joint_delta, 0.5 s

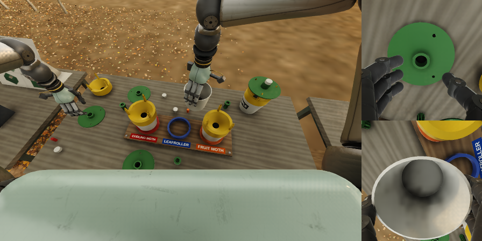R joints 120 19 -114 103 -71 24 23, 511 -76 211, 0 -1 -100, -86 52 -1, 126, tips 0 -76 144, 23 63 147, 0 67 146, -23 62 146. L joints 114 65 -132 81 -71 13 -66, 510 545 89, 0 0 -100, 98 18 0, 58, tips 0 40 145, 23 -35 147, 0 -35 147, -23 -35 147. Torso joints 698. Base. Head 0 60. Camera 122 3 627, 50 0 -87, 0 -100 0

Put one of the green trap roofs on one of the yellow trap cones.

R450409549584526433680485t500511504i500496501m500493502r500494501 L501499500502499498502498t500497500i500499500m500499500r500499500 B500500500
